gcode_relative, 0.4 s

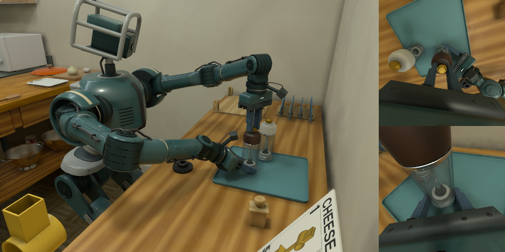R 562 33 23, 65 57 -50, 67 -75 0, 58. L 567 37 173, 0 0 -100, -51 -86 0, 24. Base. Camera 702 -816 528, -36 85 -39, 92 39 0

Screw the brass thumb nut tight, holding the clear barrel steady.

T1 G91 G1 X0.0 Y0.0 Z0.0 A0.0 B0.0 C0.0 S48.4
T2 G91 G1 X0.9 Y0.4 Z0.0 A0.0 B0.0 C-0.3 S33.8
